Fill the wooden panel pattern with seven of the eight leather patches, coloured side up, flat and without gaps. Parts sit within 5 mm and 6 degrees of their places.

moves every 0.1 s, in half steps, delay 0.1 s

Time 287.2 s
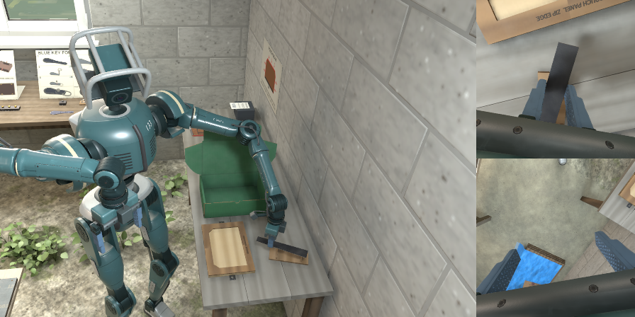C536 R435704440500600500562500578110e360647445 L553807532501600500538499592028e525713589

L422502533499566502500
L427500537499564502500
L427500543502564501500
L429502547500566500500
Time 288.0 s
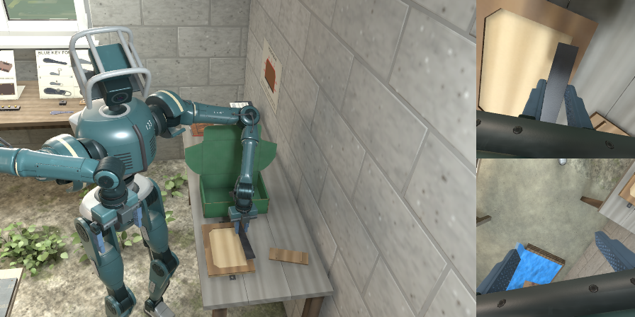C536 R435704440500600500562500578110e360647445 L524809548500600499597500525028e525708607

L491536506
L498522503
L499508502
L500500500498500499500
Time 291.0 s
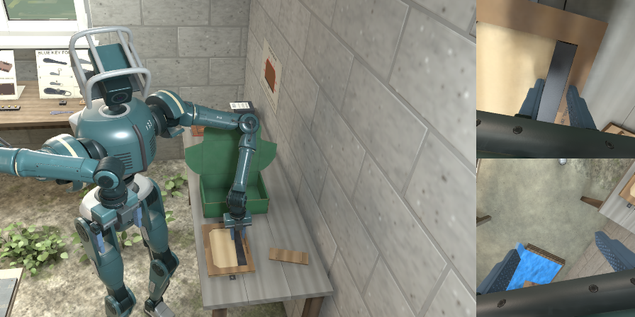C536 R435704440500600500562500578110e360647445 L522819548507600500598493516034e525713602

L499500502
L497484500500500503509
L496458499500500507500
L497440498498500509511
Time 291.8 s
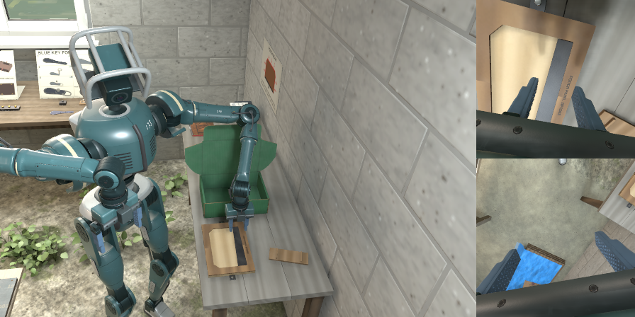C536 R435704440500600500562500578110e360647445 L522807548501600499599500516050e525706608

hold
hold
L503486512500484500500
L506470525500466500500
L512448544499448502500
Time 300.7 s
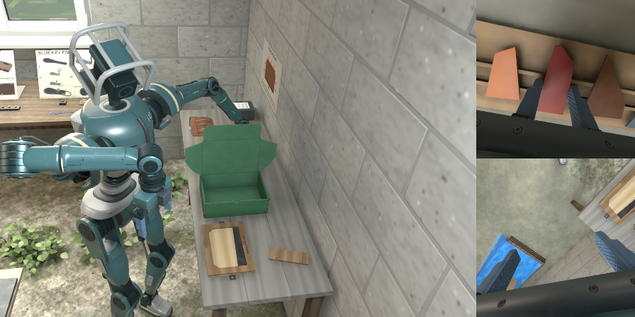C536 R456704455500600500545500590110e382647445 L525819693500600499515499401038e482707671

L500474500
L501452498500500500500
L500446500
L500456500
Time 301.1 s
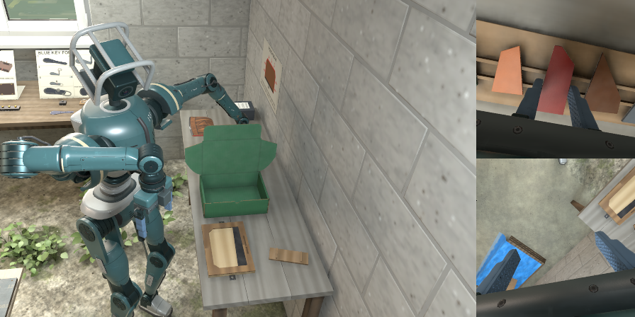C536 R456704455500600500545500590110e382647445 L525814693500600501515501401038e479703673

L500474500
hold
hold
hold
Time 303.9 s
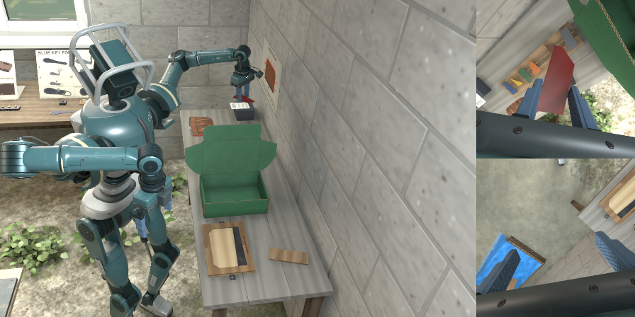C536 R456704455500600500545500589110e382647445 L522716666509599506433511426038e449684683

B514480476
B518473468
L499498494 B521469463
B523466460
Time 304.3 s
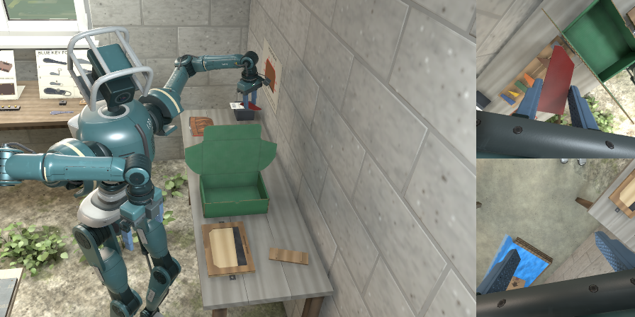C536 R449704441500600500551500586110e376647438 L531717646509599506428510432038e457684671

B523467460
B521470464
B516476471
B512482478
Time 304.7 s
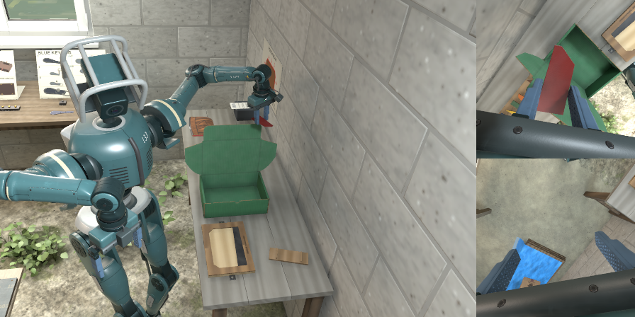C536 R437705419500600500560500580110e364647425 L541716615510599505421511440038e471684648

B507490487
hold
hold
hold
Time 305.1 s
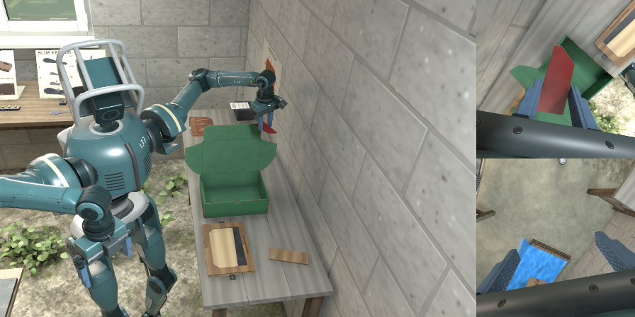C536 R433704414500600500563500578110e358647421 L544716606510599505419511443038e476684638

hold
hold
hold
hold
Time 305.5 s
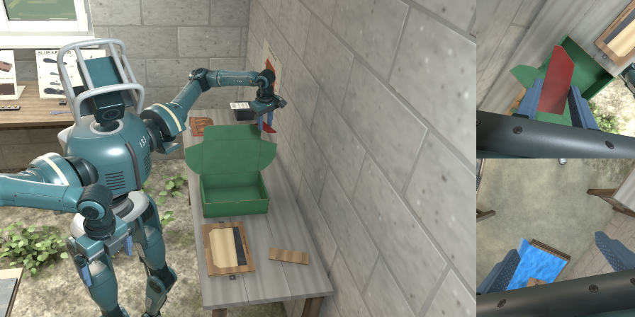C536 R433704415500600500563500578110e359647421 L544716607510599504419511442038e476684639

hold
L486520482500516500500
L473544462499534502500
L460568444499550502500
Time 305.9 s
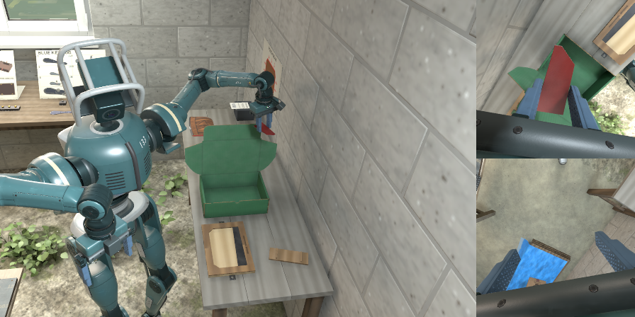C536 R434704415500600500563500578110e359647421 L542719604510599504415511449038e475684639

L450582434499560504500
L443592426499568504500
L441592422499570504500
L441594420499572504500e518514496
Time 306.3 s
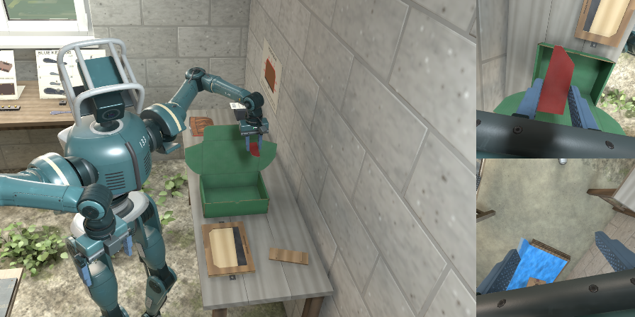C536 R433704415500600500563500578110e359647421 L532737590508600500401508491038e471684640

L441596422499572504500
L444598425499572504500
L446600432502570504500
L452604438502570504500
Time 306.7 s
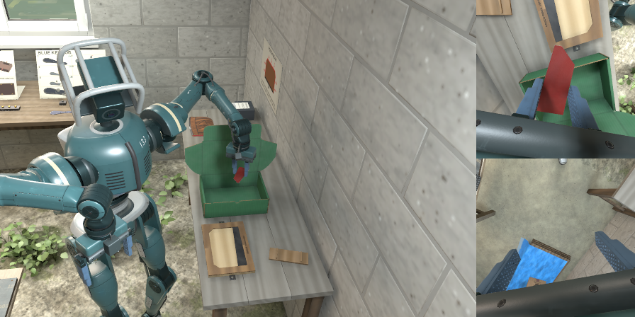C536 R433704415500600500563500578110e359647421 L520757574505600497409505542038e477686639

L455610443502572504500
L461616453502572501500
L467622460502572501500
L473622467502570501500
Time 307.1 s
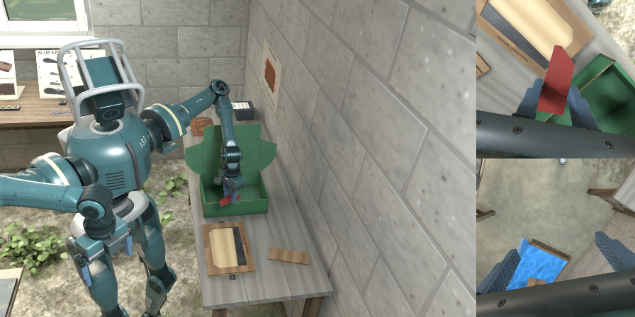C536 R434704415500600500563500578110e359647421 L511781563501600498443502582038e493692631

L476624469503570500500
L480616477503558500500
L487602485503542500500
L493580492500522500500
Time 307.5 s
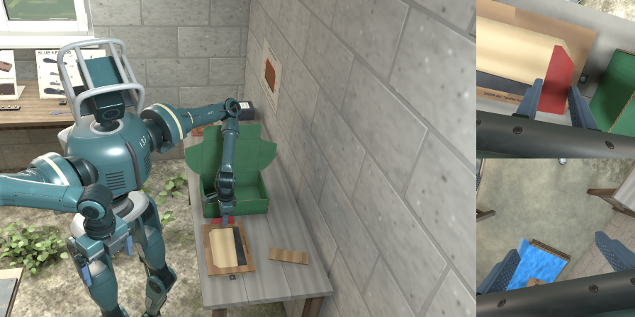C536 R434704415500600500563500578110e359647421 L506807557500600500485500599038e506707619

L498556496498508499500
L498528499e508512486
L500508500
hold
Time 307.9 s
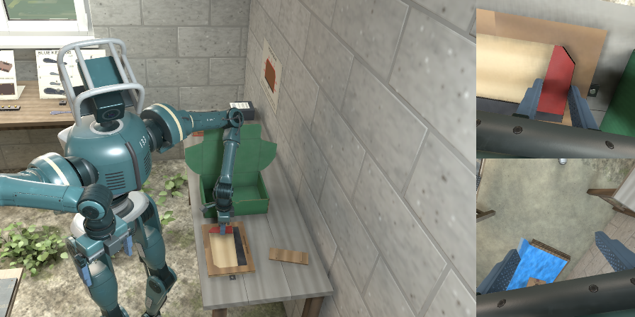C536 R433704415500600500563500578110e359647421 L506817556501600500492500600038e509714614

hold
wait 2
L500506503
L502512504501500498500
L502512504
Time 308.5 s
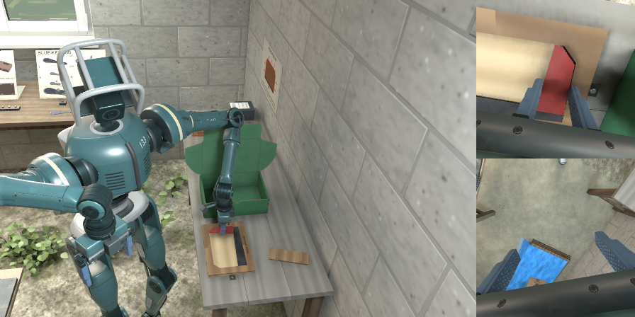C536 R433704415500600500563500578110e359647421 L506817556501600500491500600038e509714613

L502508501
hold
L500502500
hold
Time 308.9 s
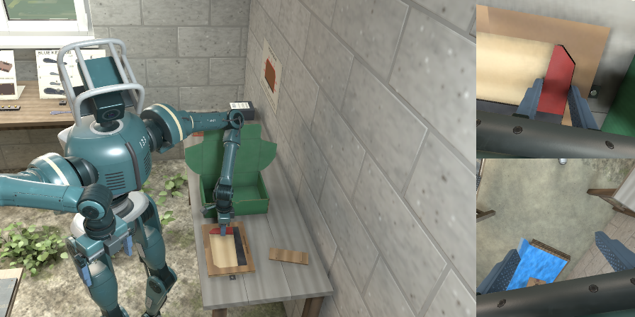C536 R433704415500600500563500578110e359647421 L506819557502600500491500600038e509715613

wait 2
L501500498500500500510
L501500498500500500506
hold
L500500500
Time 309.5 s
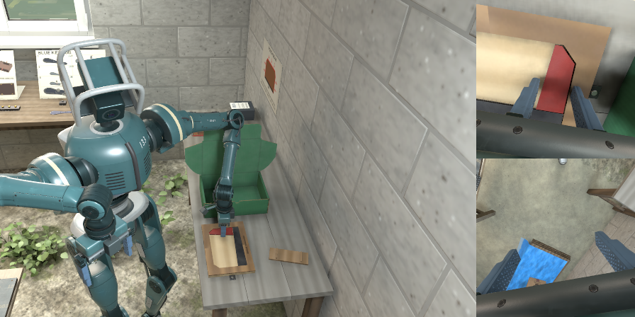C536 R433704415500600500563500578110e359647421 L506819557502600500491500600044e509715613

L500500500504500501500
L500502500509500502500
L500502500510500500500
L500500500507500500500
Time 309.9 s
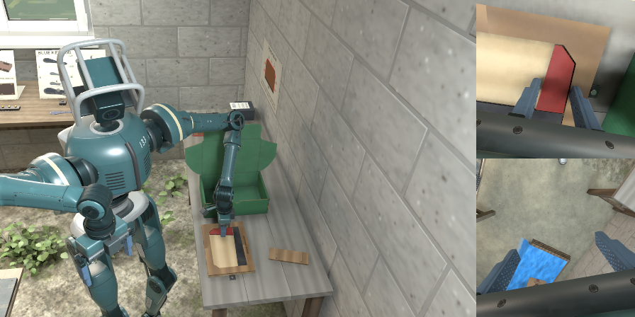C536 R433704415500600500563500578110e359647421 L506820557501600504491496600044e510716612

L499500504
L498500509
L498500509
L499500504
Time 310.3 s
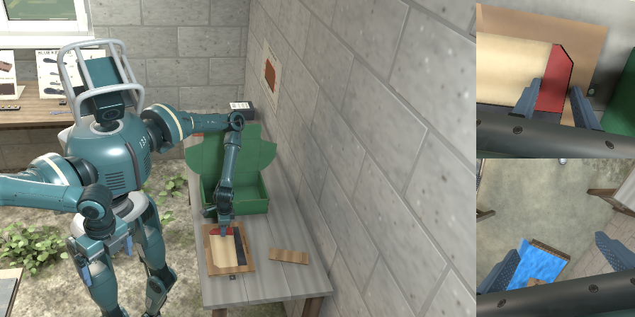C536 R433704415500600500563500578110e359647421 L506819558501600507491494599044e510716611

L500500500
L500500497
L501484496497500500510
L502456494493500500500
L501442496493500500516
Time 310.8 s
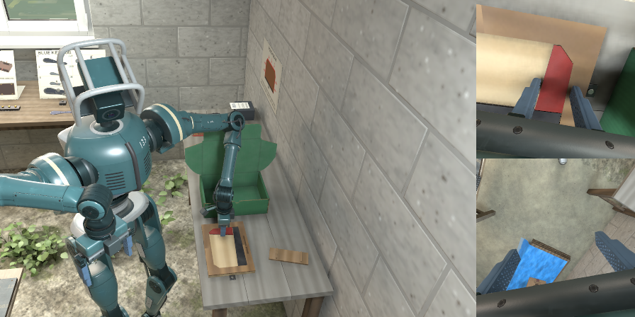C536 R434704415500600500563500578110e359647421 L506818557501600506491494599044e510716612

L500442497493500500500
L500460497
L501482498
hold
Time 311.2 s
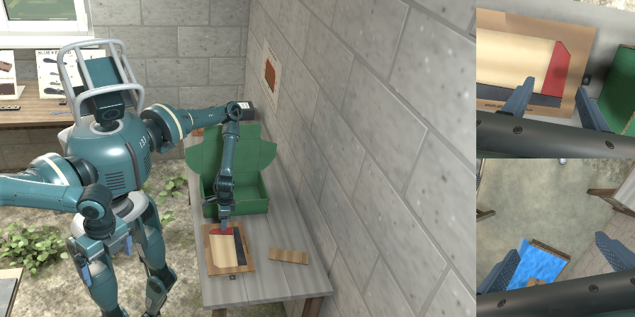C536 R433704415500600500563500578110e359647421 L506807557501600501492499600060e507709617

hold
L500500500
L502484501498490499500
L505458504498474499500
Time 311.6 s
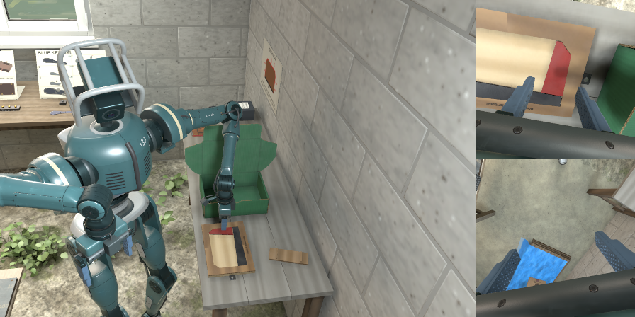C536 R433704415500600500563500578110e359647421 L506807557501600501491499600060e507709617

L511426506497456500500
L514404508497442500500
L519390512497434500497
L522386514497430500500
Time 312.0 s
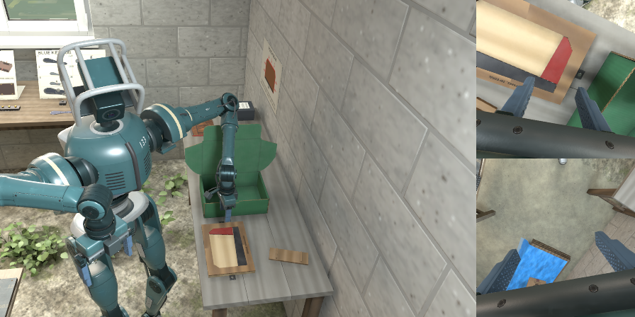C536 R434704415500600500563500578110e359647421 L508793558502600499463501593060e502701623

L528386516497428500500
L529388517497428500500
L534388521498428499500e454482530
L536392522498430499500
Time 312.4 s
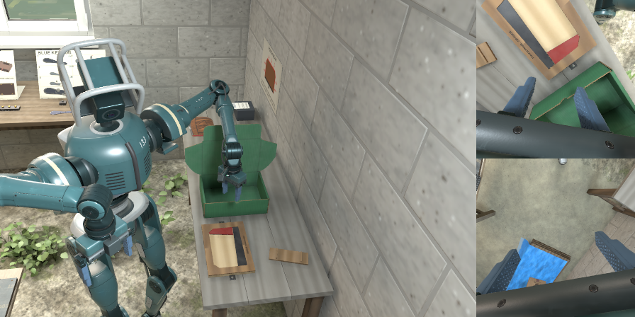C536 R433704415500600500563500578110e359647421 L513769561503600497422504563057e492692631

L542394524498430499500
L544394528498428499500
L547396531500428497500
L551396532501428496500
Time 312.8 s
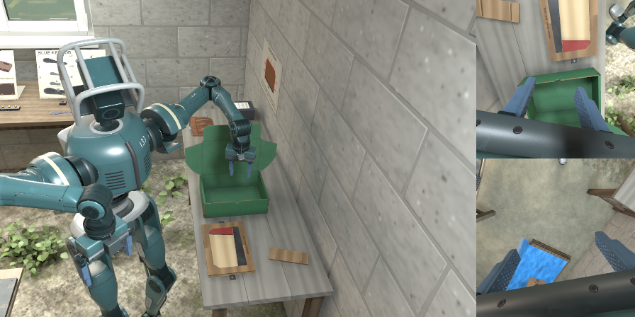C536 R433704415500600500563500578110e359647421 L521746566505600497401505516057e486690635

L555398534501430496497
L552406534500434497500
L545422530500444497500
L536442522501458498500
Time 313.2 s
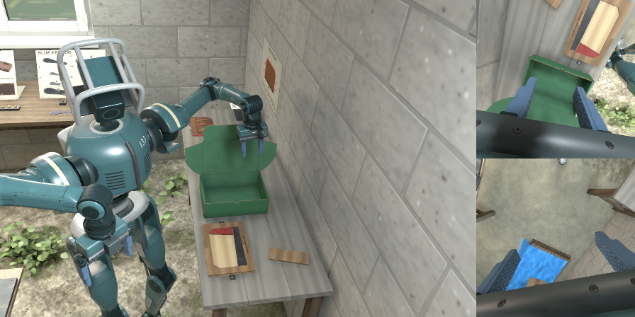C536 R433704415500600500563500578110e359647421 L531725574508600500406508467054e488691634

L522466514501474498500
L511486506
hold
L500500500
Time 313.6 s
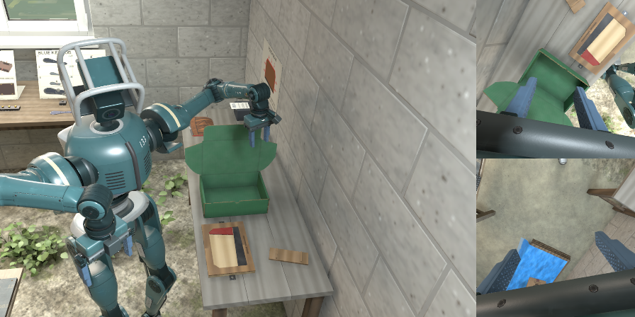C536 R434704415500600500563500578110e359647421 L536716577509600502415508447054e491692632

hold
B499501501
B497505506
B493511512
B489517519
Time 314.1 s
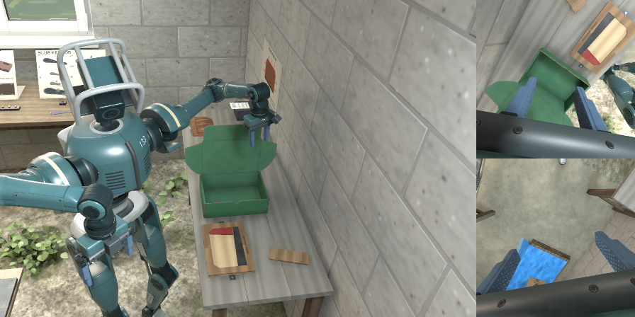C536 R434704415500600500562500578110e359647421 L536716578509600502415509447054e491692633

B485522525
B481527531
B479530535
B477533538
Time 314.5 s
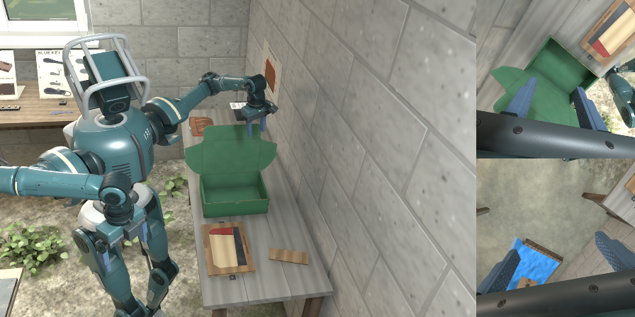C536 R443704428500600500557500582110e368647429 L533716598509600503419509442054e484692649

B476534540
B475536542
B474536543
B475536542
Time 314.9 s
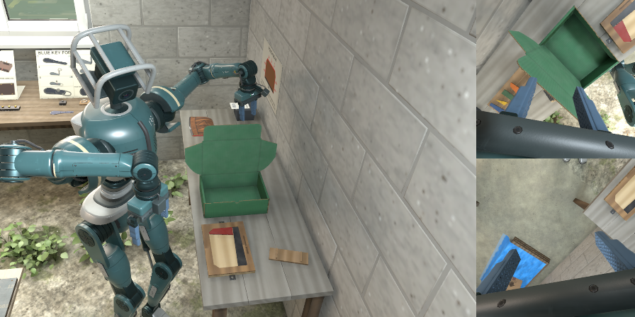C536 R455704451500600500547500588110e381647443 L526716630509600504427509433054e471692676

B476534539
B478531536
B480528533
B483524529
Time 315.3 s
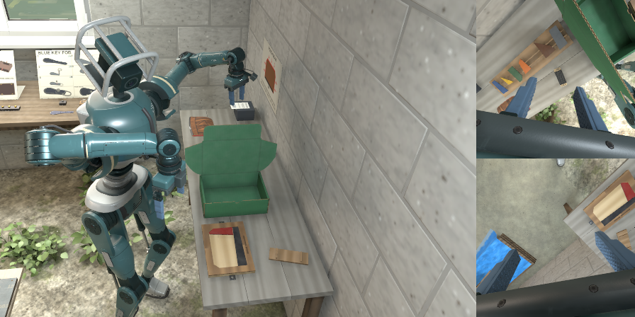C536 R465704476500600500536501593110e392647459 L514717662508600504435509424054e454692700

B486520523
B490515517
B494509510
hold
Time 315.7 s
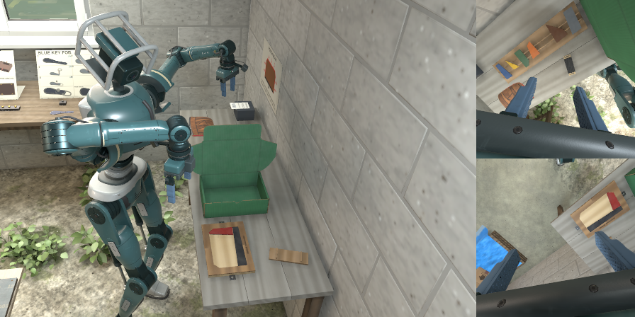C536 R469704491500600499529501596110e398647469 L505717680508600505441509420054e443692714

hold
hold
hold
hold
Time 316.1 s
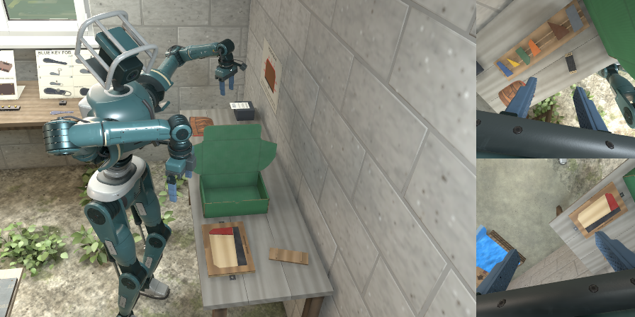C536 R470704492500600500529500596110e398647470 L504716681508600505441509420054e442692715

L505524519500492500500
L511548538499484502500
L517572561498476503500
L523590575498472503500
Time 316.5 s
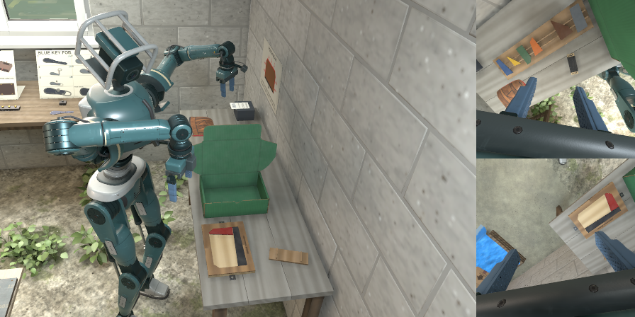C536 R470704492500600500529500596110e398647470 L505721685507600505445508417054e439691716

L525600582499468502500
L524602584499466502500
L524602584497466500500
L524604584497466500500
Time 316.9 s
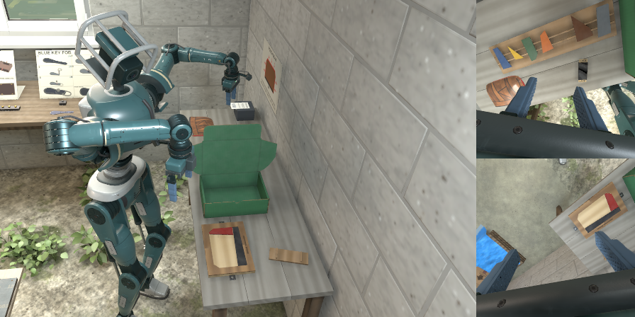C536 R470704492500600500529500596110e398647470 L510741701503600505465505406054e435689716

L523610575499466502500
L521616569499466502500
L518622559497466500500
L515626549497466500500
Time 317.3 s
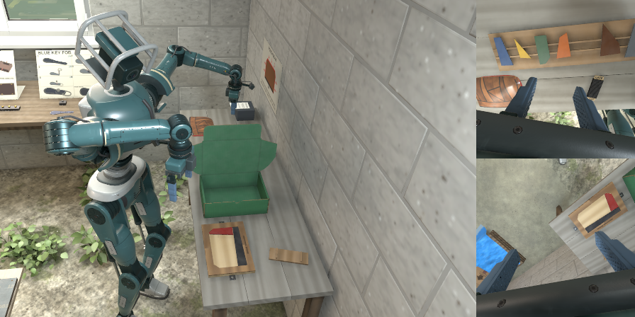C536 R470704492500600500529500596110e398647470 L515764717501600503489503401054e442691715

L513630540497466500500
L513630532497466500500
L509620524498472499500
L507606518498480499500
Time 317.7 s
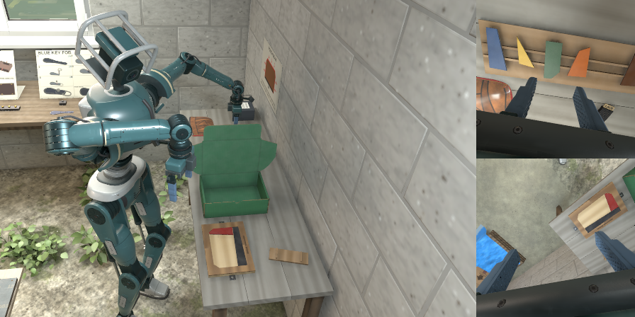C536 R470704492500600500529500596110e398647470 L518791726499600500514500401054e454699712

L503582510501488498500
L503560502e530530480
L503530500
L503508500
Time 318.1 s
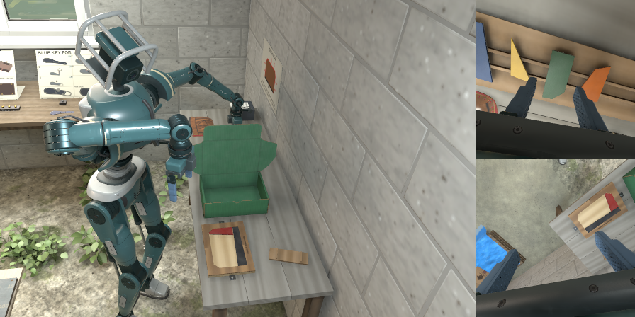C536 R470704492500600500529500596110e398647470 L518809729500600500523500403054e463709707

hold
hold
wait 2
L501500498
hold
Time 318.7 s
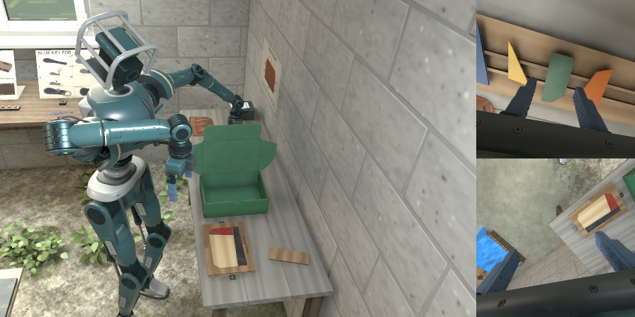C536 R470704492500600500529500596110e398647470 L519810729500600500523500403054e464709706

hold
L498522496
L496542495499498502500
L496546495
L498534499
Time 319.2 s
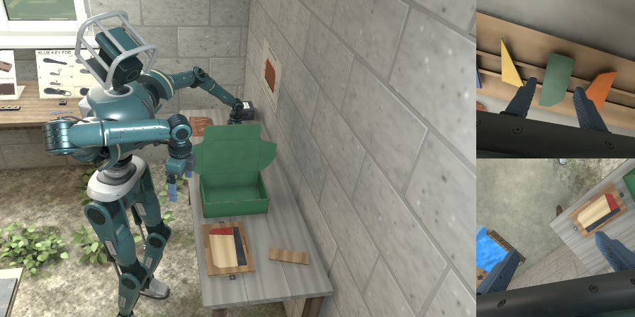C536 R470704492500600500529500596110e398647470 L518815728499600500524500403054e465712705

L498520499
hold
hold
L502500501501500498480
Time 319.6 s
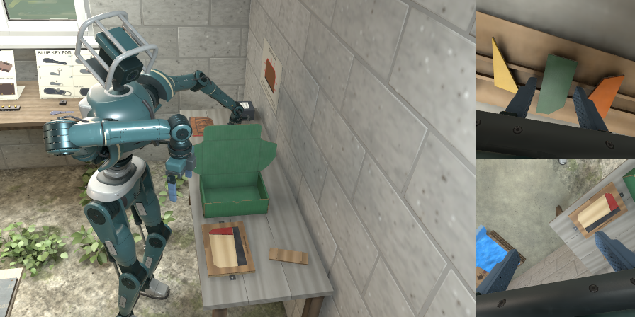C536 R470704492500600500529500596110e398647470 L518819728499600500524500403054e467716703

hold
L500500500500500500500
hold
L500500500
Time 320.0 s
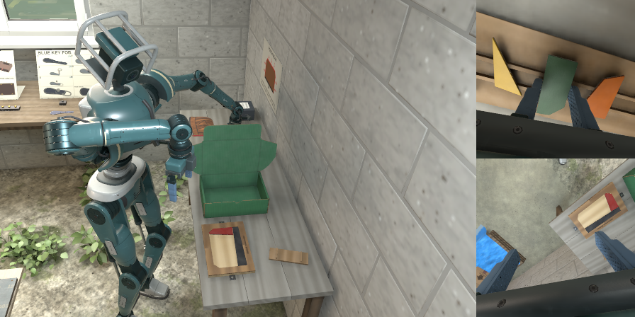C536 R470704492500600500529500596110e398647470 L518819728500600500524500403039e467716703

hold
L500496500500500500495
L500474500
L500452500
L500446500
L498454499
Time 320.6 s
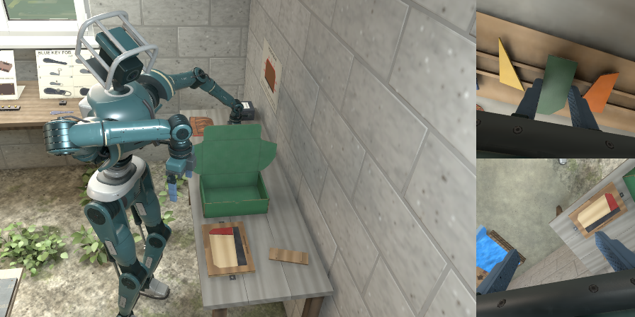C536 R470704492500600500529500596110e398647470 L518814728500600500524500403038e465712705

L500474500
hold
L500500500
hold
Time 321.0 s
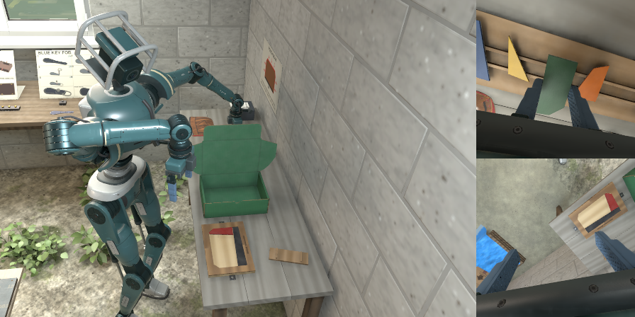C536 R470704492500600500529500596110e398647470 L518808728500600500524500403038e462708707

B500499500
B502495498
B506488494
B510480489
B513474485
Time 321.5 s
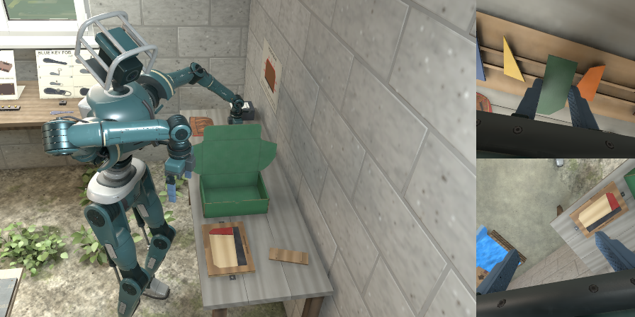C536 R469704490500600499530501596110e398647467 L519808725500600500523500403038e463708705

B515469484
B515468483
B515468484
B513473486
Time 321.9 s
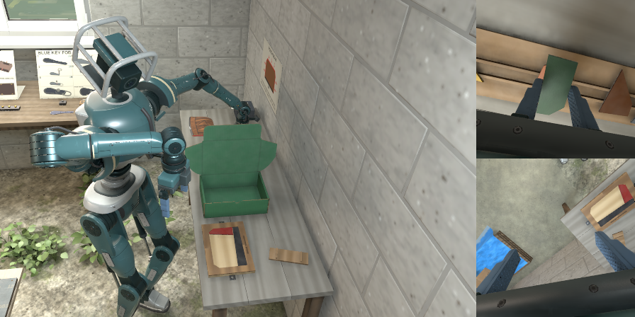C536 R467704473500600500534500594110e394647454 L528808706500600500519500402038e471708688

B510479489
B506487492
hold
hold
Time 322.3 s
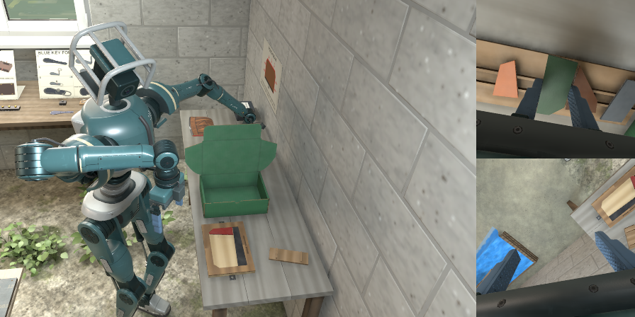C536 R464705460500600500537500593110e391647444 L533808690500600500515500401038e476708675

hold
hold
hold
hold
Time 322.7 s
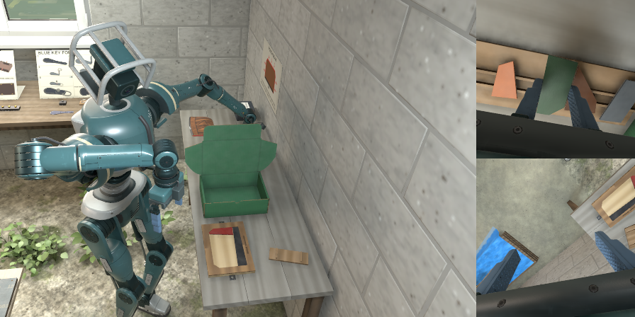C536 R464704460500600500537500593110e391647444 L533808691500600500515500401038e476708675

hold
L501496498
L507470490
L516436479
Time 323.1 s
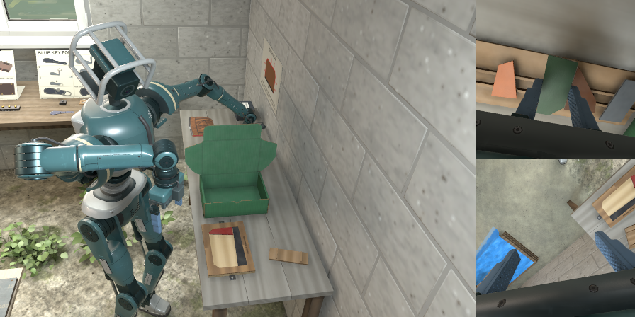C536 R464704460500600500537500593110e391647444 L533808690500600500515500401038e475708675

L524400468
L527378461498500499500
L529370459497500498500
L526374459496500499500
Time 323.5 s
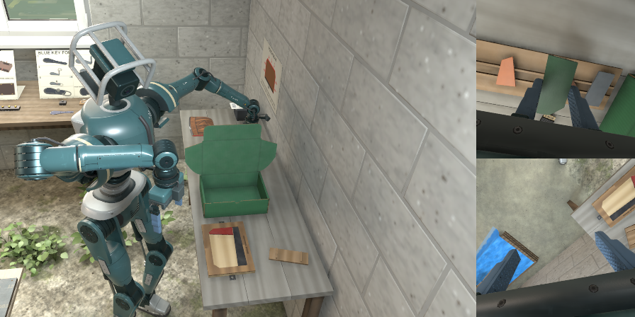C536 R464704460500600500537500593110e391647444 L538789684501600500515500401038e470701679

L524370458494500498500
L522368454494500495500
L519368452494500495500
L516368449492500494500
